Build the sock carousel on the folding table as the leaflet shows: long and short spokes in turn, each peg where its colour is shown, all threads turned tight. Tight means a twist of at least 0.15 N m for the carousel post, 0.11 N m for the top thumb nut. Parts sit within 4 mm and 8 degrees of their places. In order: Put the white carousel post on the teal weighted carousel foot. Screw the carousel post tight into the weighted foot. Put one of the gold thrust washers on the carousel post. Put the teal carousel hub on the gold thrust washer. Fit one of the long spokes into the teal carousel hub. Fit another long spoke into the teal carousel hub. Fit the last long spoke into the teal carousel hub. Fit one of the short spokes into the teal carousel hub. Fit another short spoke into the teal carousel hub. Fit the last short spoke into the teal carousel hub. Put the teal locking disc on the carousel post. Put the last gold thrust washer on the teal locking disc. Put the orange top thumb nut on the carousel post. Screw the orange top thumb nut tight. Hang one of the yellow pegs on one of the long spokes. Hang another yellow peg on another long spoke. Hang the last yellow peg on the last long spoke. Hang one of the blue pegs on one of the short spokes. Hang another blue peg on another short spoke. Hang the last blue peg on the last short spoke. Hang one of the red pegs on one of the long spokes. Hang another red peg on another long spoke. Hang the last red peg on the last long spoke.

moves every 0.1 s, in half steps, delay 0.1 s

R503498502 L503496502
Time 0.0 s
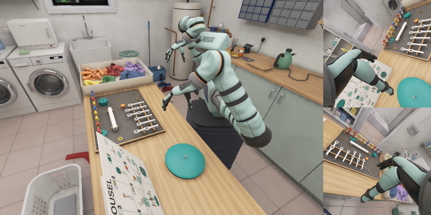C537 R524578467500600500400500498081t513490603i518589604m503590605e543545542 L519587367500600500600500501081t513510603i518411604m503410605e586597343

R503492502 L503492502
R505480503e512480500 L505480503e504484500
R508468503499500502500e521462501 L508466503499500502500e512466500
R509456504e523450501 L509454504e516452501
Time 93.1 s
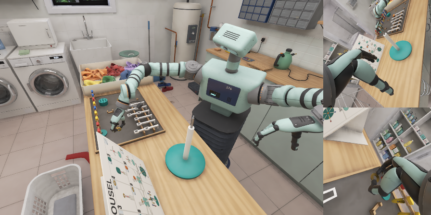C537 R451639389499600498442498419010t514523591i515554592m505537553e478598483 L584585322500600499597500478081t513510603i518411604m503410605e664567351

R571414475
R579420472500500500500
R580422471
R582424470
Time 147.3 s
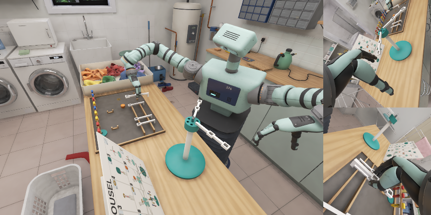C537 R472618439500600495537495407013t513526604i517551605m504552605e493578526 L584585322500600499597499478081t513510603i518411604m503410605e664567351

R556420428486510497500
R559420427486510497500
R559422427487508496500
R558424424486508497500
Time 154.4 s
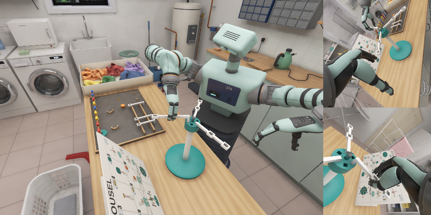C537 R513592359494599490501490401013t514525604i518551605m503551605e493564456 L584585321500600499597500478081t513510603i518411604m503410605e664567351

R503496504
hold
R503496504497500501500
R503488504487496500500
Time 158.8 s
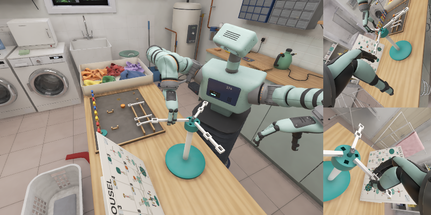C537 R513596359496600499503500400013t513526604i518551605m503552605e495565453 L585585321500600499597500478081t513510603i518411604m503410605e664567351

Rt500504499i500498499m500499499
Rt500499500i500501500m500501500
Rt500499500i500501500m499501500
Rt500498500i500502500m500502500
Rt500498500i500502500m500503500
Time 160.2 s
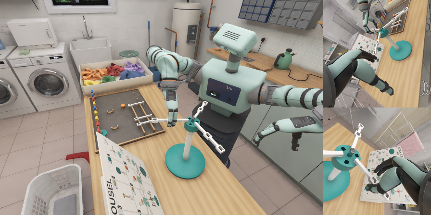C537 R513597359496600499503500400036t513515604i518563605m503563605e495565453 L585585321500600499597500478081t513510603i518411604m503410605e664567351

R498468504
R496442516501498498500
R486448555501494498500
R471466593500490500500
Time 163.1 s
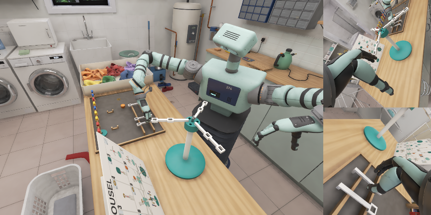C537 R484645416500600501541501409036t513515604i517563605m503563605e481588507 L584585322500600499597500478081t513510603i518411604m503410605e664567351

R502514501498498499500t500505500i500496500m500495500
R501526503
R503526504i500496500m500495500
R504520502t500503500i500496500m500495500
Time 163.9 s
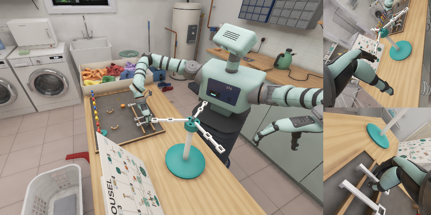C537 R484652416501600500541500409020t513522604i517556605m503553605e481591507 L584585322500600499597500478081t513510603i518411604m503410605e664567351

Rt500503500i500496500m500494499
Rt500503500i500496500m500494499
Rt500504500i500496500m500495500
Ri500496500m500496500
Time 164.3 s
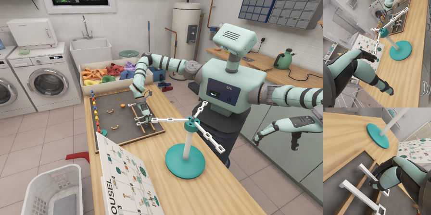C537 R484652416501600500541500409011t513525604i517551605m503546605e481591507 L584585322500600499597500478081t513510603i518411604m503410605e664567351

Rt500504500i500495500m500496500
Rt500499500i500495500m500499500
Ri500495500m500501500
Rt500505499i500498499m500498499
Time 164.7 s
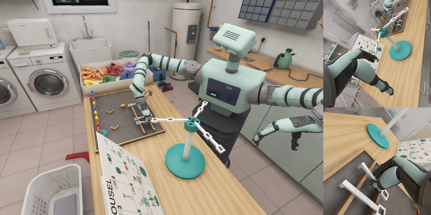C537 R484652416501600500541500409006t513526605i518546606m503544605e481591507 L584585322500600499597500478081t513510603i518411604m503410605e664567351

Rt501514496i500495497m501496498
Rt502520493i499492495m501494497
Rt502519493i499490495m501493497
hold
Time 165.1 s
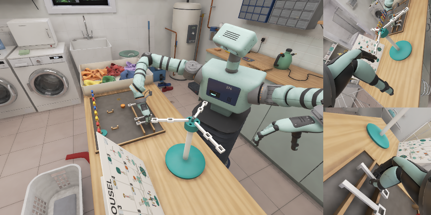C537 R484652416501600500541500409003t513529604i517545605m504544605e481591507 L584585322500600499597500478081t513510603i518411604m503410605e664567351

Rt501517494
hold
hold
R501478503
R501454503
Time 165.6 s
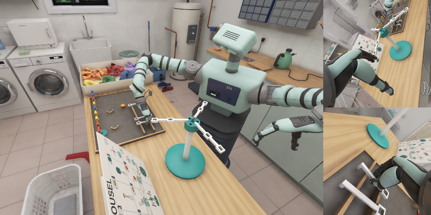C537 R484651416501600500541500409002t514529604i517545605m504544605e481590507 L584585322500600499597500478081t513510603i518411604m503410605e664567351

R502424501
R503402499497502501500
R507386495495516502500
R514380489494532504500
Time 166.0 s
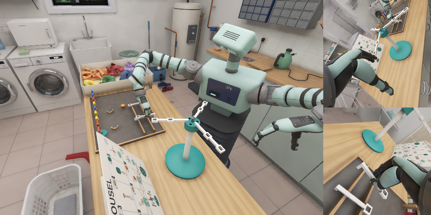C537 R484637416500600499541499409002t514529604i517545605m504544605e482586509 L584585322500600499597500478081t513510603i518411604m503410605e664567351

R520382483489550504500
R525390477486562506500i500490496m500492495
R529394474484568505500e509460487
R532396471484570505500e505456469
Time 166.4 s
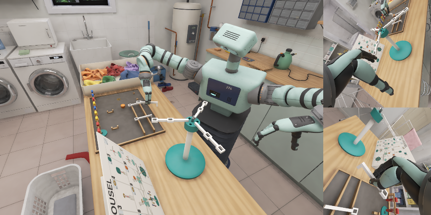C537 R488609411494599491500491400002t514529604i517545605m505543605e486575510 L584585322500600499597500478081t513510603i518411604m503410605e664567351

R539402463483570507500e500452442
R548412453483570507500
R564428440483566507500
R581448429483560507500
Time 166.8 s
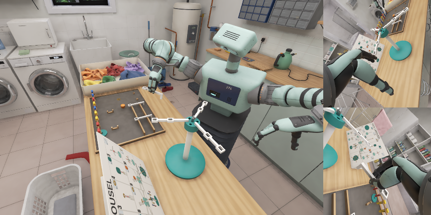C537 R497588402483597485451478416002t514529604i518545605m505543605e488562492 L584585322500600499597499478081t513510603i518411604m503410605e664567351

R590472422486552506500
R594490420491544504500
R591500421492538503500
R583506428491532504500
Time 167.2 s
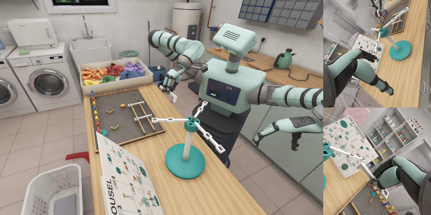C537 R514583387474595484427470439002t514529604i518545605m505543605e499549469 L584585321500600499597500478081t513510603i518411604m503410605e664567351

R560522452494522504500
R532534476496512500500
R510524494
hold
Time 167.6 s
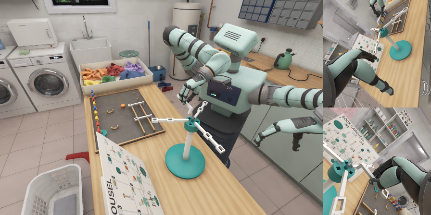C537 R528588375469594485418465455002t514529604i518545605m505543605e516542451 L585585321500600499597500478081t513510603i518411604m503410605e664567351

R500500504
R503498504500500500500
hold
R501498503502498501500
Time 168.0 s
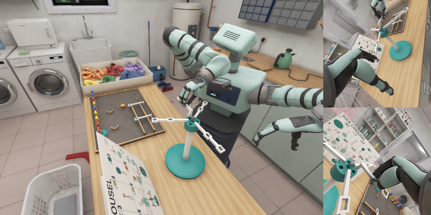C537 R528589375469594485418466455002t514529604i518545605m505543605e516542451 L584585322500600499597500478081t513510603i518411604m503410605e664567351

R497500501505492503500
R496502500509484504500
R497502501511484505500
R499502502506488505500
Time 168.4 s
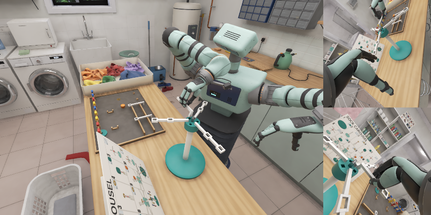C537 R527590374467594487422466447002t514529604i518545605m505543605e514544451 L585585321500600499597500478081t513510603i518411604m503410605e664567351

R499500502503492504500
hold
hold
hold
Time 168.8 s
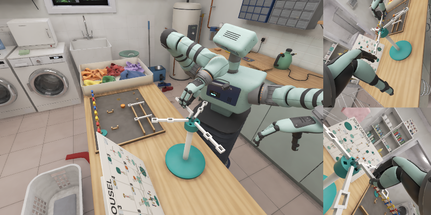C537 R527590374466593488426466442002t514529604i518545605m505543605e513545451 L585585321500600499597500478081t513510603i518411604m503410605e664567351

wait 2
R499496506
Rt502517493i499491496
R500498504
hold
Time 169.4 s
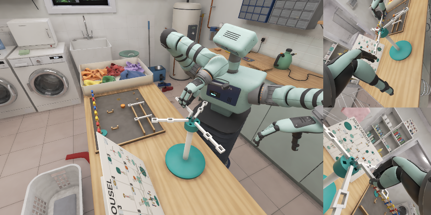C537 R527590374466593488426466443002t514529604i518545605m505543605e512545451 L585585321500600499597500478081t513510603i518411604m503410605e664567351

hold
R500500504502496501500
R500502504502492501500
R501502503
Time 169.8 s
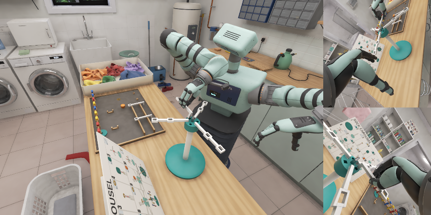C537 R527591374466593488428466440002t515530604i518546605m505543605e511546451 L585585321500600499597500478081t513510603i518411604m503410605e664567351

R503504504
R506502505501506498500
R508500506503512495500
R504498504506516483500
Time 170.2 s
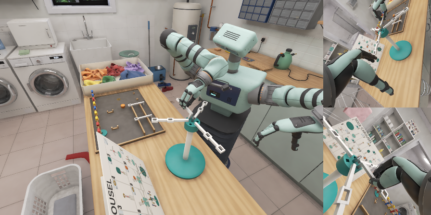C537 R528592375467594490425468443002t515530604i518546605m505543605e513545450 L585585321500600499597500478081t513510603i518411604m503410605e664567351

R499498502510514471500
R493500501512508468500t499516494m499492496
R489502499512502472500
R493500501506500483500
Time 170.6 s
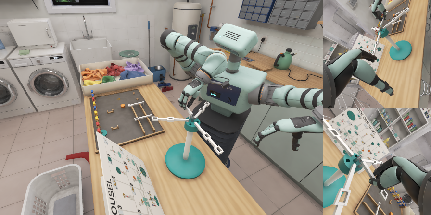C537 R528593374488599501416490446002t514530604i518546605m503543605e511547450 L585585321500600499597500478081t513510603i518411604m503410605e664567351

Rm501493496
hold
hold
hold
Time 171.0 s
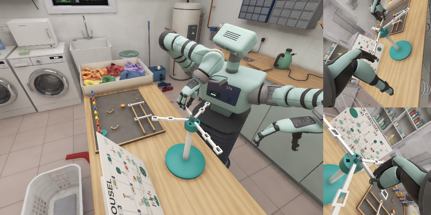C537 R528593374490600501416492446002t514529604i518546605m503543605e511547450 L585585321500600499597500478081t513510603i518411604m503410605e664567351

R498498504
R495500502502496496500
R491504500504488491500
R491506500504486491500
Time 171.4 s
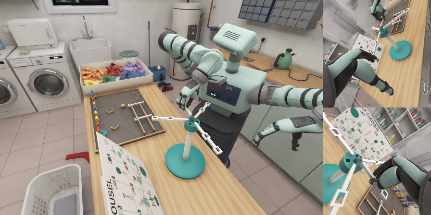C537 R527593374492600502417495444002t514529604i518546605m503543605e510548450 L585585321500600499597500478081t513510603i518411604m503410605e664567351

R495510502503492495500
R500510504499496497500
R502508505496498498500
R500506504496500500500
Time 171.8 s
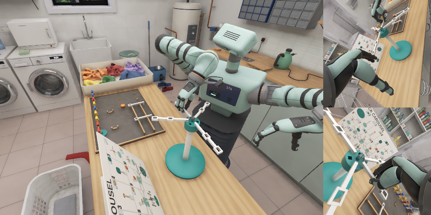C537 R526596374496600503421499439002t514529604i518546605m503543605e506551451 L585585321500600499597500478081t513510603i518411604m503410605e664567351

hold
hold
hold
Rt499509497i500495498m500496498
Rt500501500i500499500m500499500
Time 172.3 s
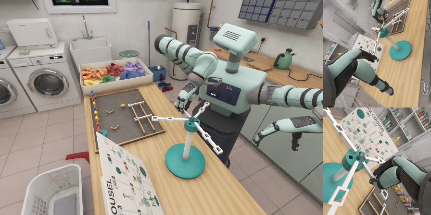C537 R526597374496600502421498439002t514529604i518546605m503543605e506552451 L585585321500600499597500478081t513510603i518411604m503410605e664567351

Rt500499500i500501500m500501500
Rt500499500i500502500m500502500
Rt500499500i500502500m500502500
Rt500498500i500503500m500503500
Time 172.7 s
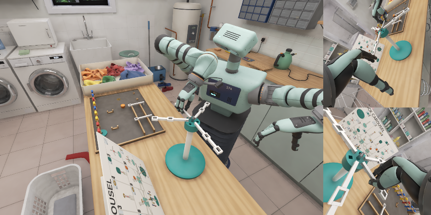C537 R526597374496600502421498439007t514527604i518548605m503545605e506552451 L585585321500600499597500478081t513510603i518411604m503410605e664567351

Rt499492500i500508500m500511500
Rt499487500i500513500m500514500
Ri500512500m500515500
Rt500494500i500508500
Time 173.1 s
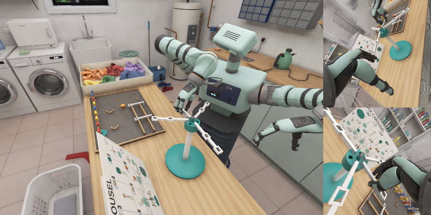C537 R526597374496600502421498439026t513518604i518558605m503557605e506552451 L585585321500600499597500478081t513510603i518411604m503410605e664567351

Rt500498500
hold
hold
hold
R504500504500506500500
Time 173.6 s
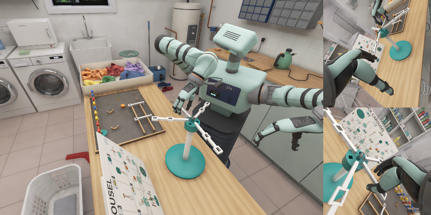C537 R526597374496600502421498439036t513515604i518563605m503564605e506552451 L585585321500600499597500478081t513510603i518411604m503410605e664567351

R513502509500516500500
R524500510500526500500
R533498510500534500500
R538496508500538500500
